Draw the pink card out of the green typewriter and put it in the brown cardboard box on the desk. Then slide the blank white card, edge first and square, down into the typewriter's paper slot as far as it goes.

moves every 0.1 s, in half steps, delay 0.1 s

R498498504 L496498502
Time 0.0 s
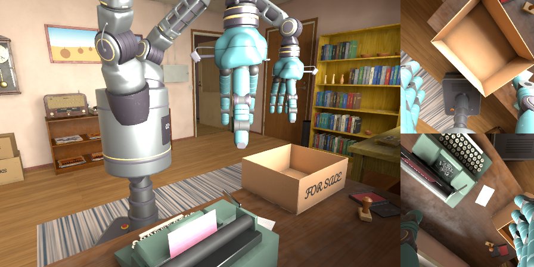C515 R523535397500600500511500599202t500381732i537616735m500616735r463616735e447372438 L593544507500600500489500401202t500620732i537383734m500383734r463383734e512397563

R496498500500502500500t500506500i500494500m500494500r500494500 L495498508
R494498498500508500500t500511500i500489500m500489500r500489500 L491498517500498500500
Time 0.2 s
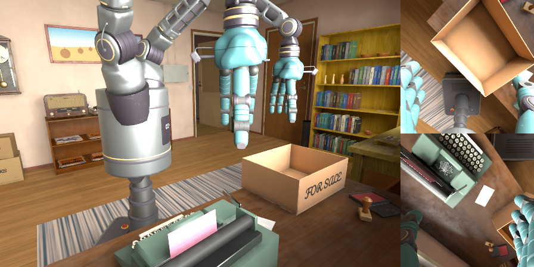C515 R523536397499600500511500599202t500381732i537616735m500616735r463616735e447372437 L593544507500600500489500401202t500620732i537383734m500383734r463383734e512397563

R489502493500516500500t500511500i500489500m500489500r500489500 L486496529500496500500
R487504487500522500500t500509499i500489499m500489499r500489499 L481496541500494500500
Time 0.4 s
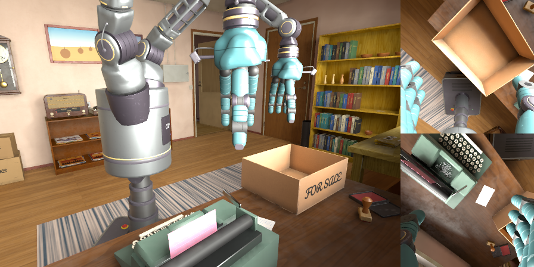C515 R522536396499600501514500599190t500389733i537607735m500607735r463607735e447372437 L592544508500600500490500400202t500620732i537383734m500383734r463383734e512396563

R485508481500530500500t500507499i500489499m500489499r500489499 L472496558500492500500
R482510477498536498500t500506500i500489500m500489500r500489500 L465498571500492500500
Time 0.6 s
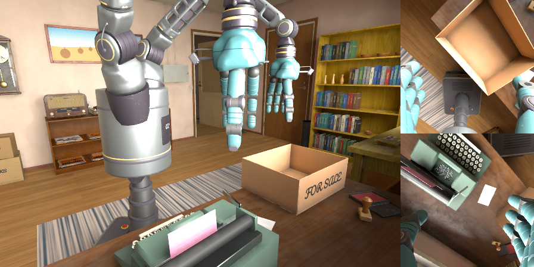C515 R521537394499600501523499597178t500395732i537600735m500600735r463600735e448372437 L590544513501600500492500400202t500620732i537383734m500383734r463383734e511394565

R480512475498538500500t500507500i500488500m500488500r500488500 L457496583500490500500
R478512477500538500500t500508500i500487500m500487500r500487500 L452496595500488500500
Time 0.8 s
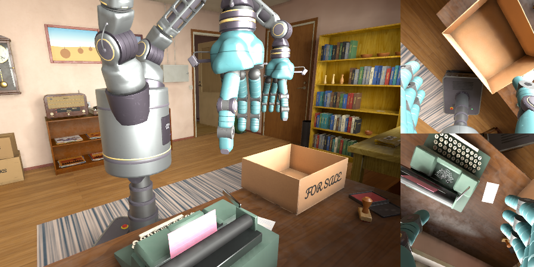C515 R520538391500600500536500593167t500398732i537593734m500593734r463593734e448373437 L587544520501600499495499400202t500620732i537383734m500383734r463383734e508390569

R480512475500540500500t500508500i500488500m500488500r500488500 L451496602500486502500
R478514475498540500500t500509499i500488500m500488500r500488500 L449496604500486502500
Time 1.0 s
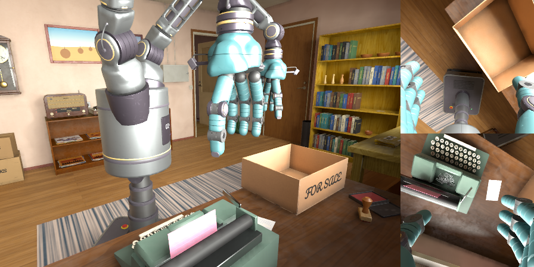C515 R518540389499600501549499587153t500403732i537585734m500585734r463585734e449373436 L582544530502600499500499400202t500620732i537383734m500383734r463383734e505386574

R480514475498538500500t500509499i500488500m500488500r500488500 L449498604502486502500
R480512475498538500500t500510500i500488500m500488500r500488500 L449498604502486502500e487486539
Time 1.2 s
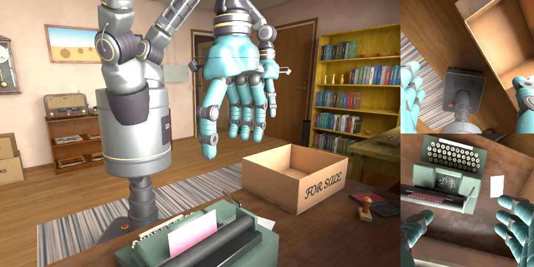C515 R515542385499600501564500577138t500410732i537576734m500576734r463576734e450375435 L576544542502600498506498400202t500620732i537383734m500383734r463383734e500380583

R480512475498540500500t500511500i500488500m500488500r500488500 L449498604502486504500
R480512475500540500500t500512500i500488500m500488500r500488500 L449496604502488504500
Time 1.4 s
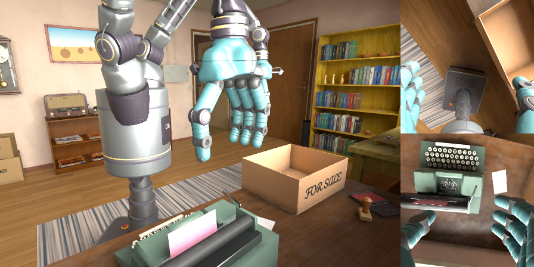C515 R514543383499600501572500570128t500414732i537570734m500570734r463570734e451375435 L572544550502600499510498401202t500620732i537383734m500383734r463383734e498378586

R480512475500538498500t500512500i500488500m500488500r500488500 L449496604502488504500
R478512473498538498500t500511500i500488500m500488500r500488500 L449498604502486502500
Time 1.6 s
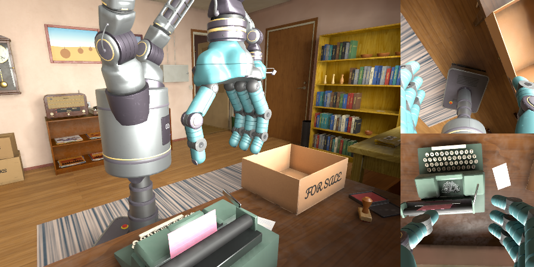C515 R512545380500600501583500555110t500422732i537561734m500561734r463561734e452377433 L566544563502600499515498401202t500620732i537383734m500383734r463383734e493374595

R478512473498540500500t500511500i500488500m500488500r500488500 L449498604502486502500
R478512475498540500500t500512500i500488500m500488500r500488500 L447498604502486502500
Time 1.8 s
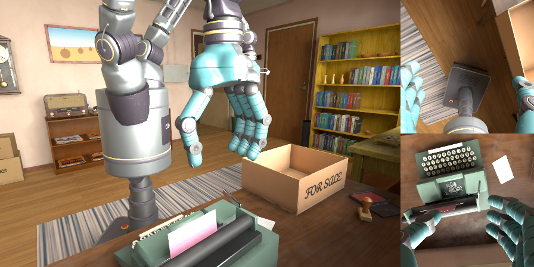C515 R510547377500600501590500543097t500429732i537554734m500554734r463554734e453377433 L561544573502600499520498402202t500620732i537383734m500383734r463383734e489372601

R480512475498538500500t500512500i500488500m500488500r500488500 L449498604502486504500
R480512475498538500500t500512500i500488500m500488500r500488500 L449498602502486504500
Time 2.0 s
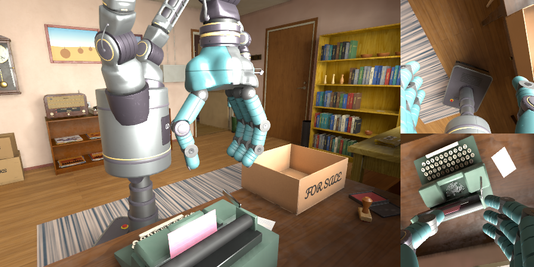C515 R508548375500600501594500533086t500434732i537548735m500548735r463548735e454378432 L557544581502600498524498403202t500620732i537383734m500383734r463383734e487371604

R480512473500540500500t500512500i500488500m500488500r500488500 L449498604502486502500
R480512473500540500500t500512500i500495500m500495500r500495500 L449498604502486502500
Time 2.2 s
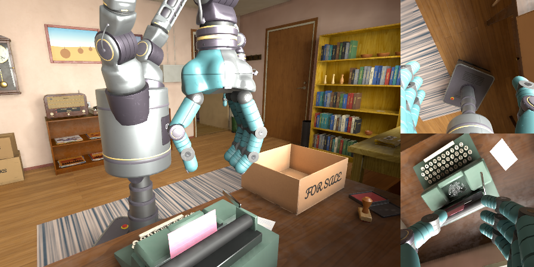C515 R507550372500600501598500519072t500441732i537541734m500541734r463541734e455379431 L552544591502600498528498404202t500620732i537383734m500383734r463383734e483369609

R478512475498538500500t500512500i500495500m500495500r500495500 L449498604502486502500e482496535
R480512477498538498500t500512500i500496500m500496500r500496500 L451498602502486502500e482498533
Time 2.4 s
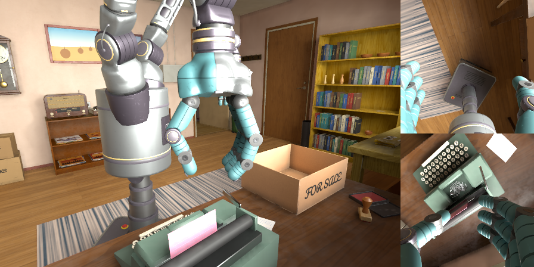C515 R505551369500600501600500505061t500448732i537537734m500537734r463537734e456380430 L547544602502600498533498406202t500620732i537383734m500383734r463383734e479368614

R480512475498540498500t500512500 L449500604502486502500e482498529
R480512473498540500500t500507500i500500501m500500501r500500501 L449500604502488502500e482500525
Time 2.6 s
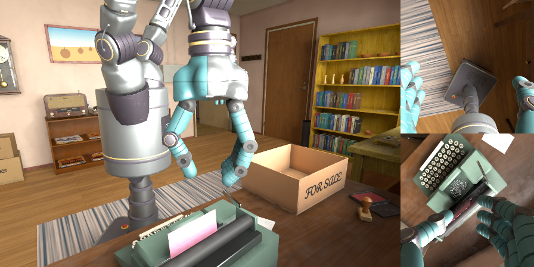C515 R503553366500600501600500491051t500455732i537534734m500534734r463534734e458381429 L542544612502600499538498407202t500620732i537383734m500383734r463383734e474367620

R480512473498540500500t500502499i500498500m500498500r500498500 L452498595502488502500e486500523
R480514475500538500500t500502500i500499500m500499500r500499500 L458498587502488502500e489500517
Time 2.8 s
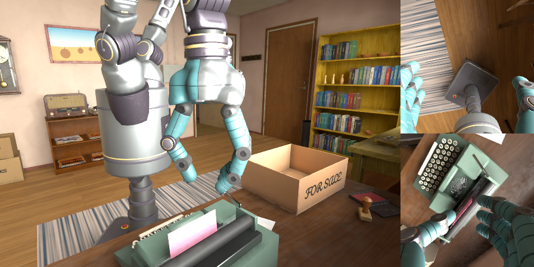C515 R501555362500600500596500473046t500459732i537534735m500534735r463534735e460384428 L536544624502600498543498410202t500620732i537383734m500383734r463383734e468366627

R480516477500538500500t500501500 L465500573502490502500e497502510
R480520477498540500500t500505499i500498499m500498499r500498499 L470500560504492502500e500504504
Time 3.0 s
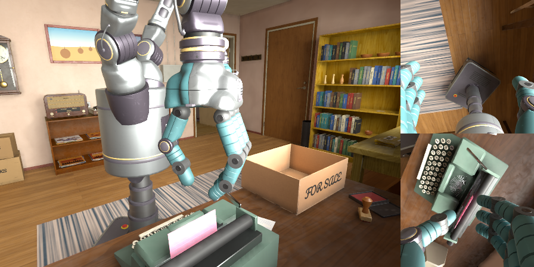C515 R499556360500600501593501463045t500460732i537533735m500533735r463533735e461384427 L533544631502600499545498411202t500620732i537383734m500383734r463383734e467366628

R485520479498540500500t500502500i500500499m500500499r500500499 L477500546504494502500
R485520481498540500500t500501500i500499500m500499500r500499500 L484500533502496502500
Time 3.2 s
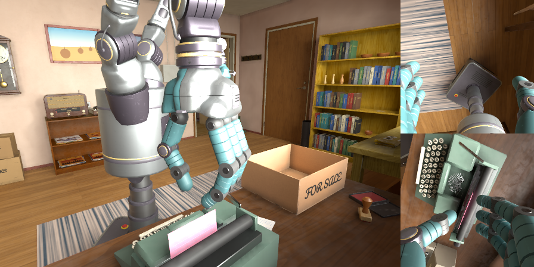C515 R497559357500600501584501446041t500462731i537532734m500532734r463532734e463387426 L530544637502600499548499412202t500620732i537383734m500383734r463383734e463366631

R485518483498536500500t500503499i500499500m500499500r500499500 L491500519
R485516485498532498500t500506498i500497499m500497499r500497499e533534486 L497500508
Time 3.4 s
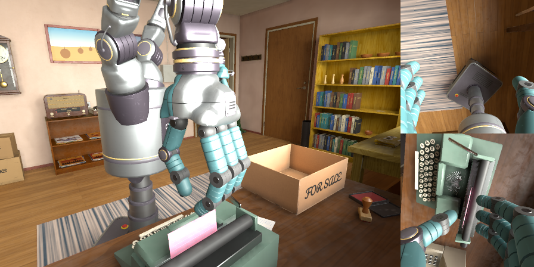C515 R496561356499600501578501438042t500462731i537532734m500532734r463532734e465389425 L529544639501600499549499413202t500620732i537383734m500383734r463383734e463366632

R487512489498524498500t500502500i500501500m500501500r500501500e529532486
R491508493498516500500i500501500m500501500r500501500
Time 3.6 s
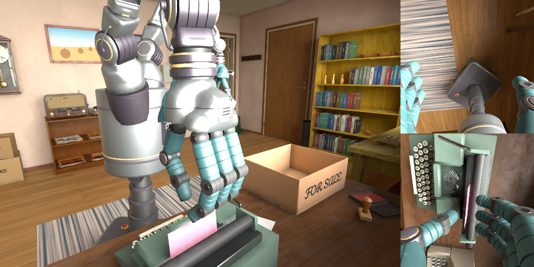C515 R495563354500600500570500428037t500466730i537530734m500530734r463530734e467391424 L529544639501600500549499413202t500620732i537383734m500383734r463383734e463366632

R496502496498508500500t500502500i500499500m500499500r500499500
Rt500499501i500501501m500501501r500501501
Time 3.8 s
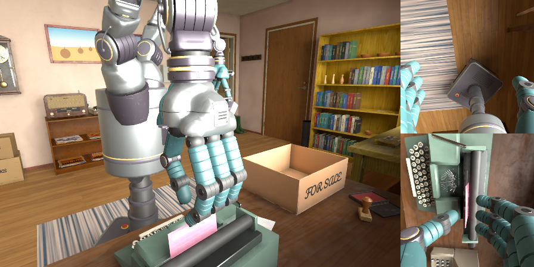C515 R495564353500600500567500426038t500465731i537531734m500531734r463531734e467391424 L529544639501600500549499413202t500620732i537383734m500383734r463383734e463366632

Rt500502500i500499500m500499500r500499500 L498500504
R496496502500500500500t500499501i500502501m500502501r500502501
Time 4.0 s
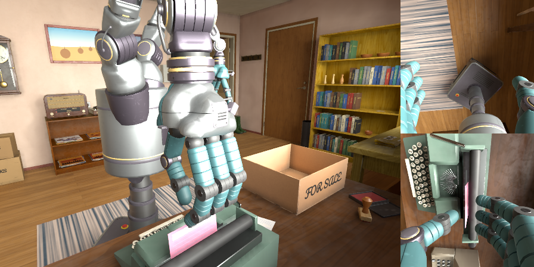C515 R495564353500600500567500426038t500465731i537531734m500531734r463531734e468391424 L529544639501600500549500413202t500620732i537383734m500383734r463383734e463366631

hold
hold
